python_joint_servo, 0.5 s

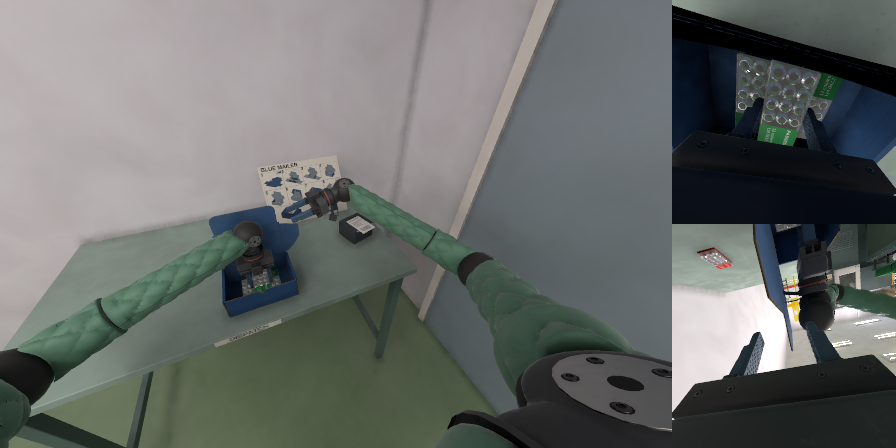R joints 47 43 -42 95 124 -64 -65, 816 -142 1093, -2 97 -25, -100 -3 -1, 59. L joints 60 27 -72 101 64 -97 69, 738 12 891, 0 0 -100, 2 -100 0, 54. Torso joints 751. Base. Camera 148 -35 1526, 75 -31 -59, -38 -93 0
right.servo_j([0.816, 0.744, -0.733, 1.654, 2.166, -1.112, -1.127])
right.gripper.move(0.059)
left.servo_j([1.043, 0.476, -1.259, 1.754, 1.113, -1.696, 1.197])
left.gripper.move(0.054)
torso.move(0.751)
base.move(0.000, 0.000, 0.000)

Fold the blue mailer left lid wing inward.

right.servo_j([0.816, 0.744, -0.733, 1.653, 2.166, -1.112, -1.129])
left.servo_j([1.044, 0.479, -1.261, 1.758, 1.112, -1.691, 1.192])
left.gripper.move(0.064)
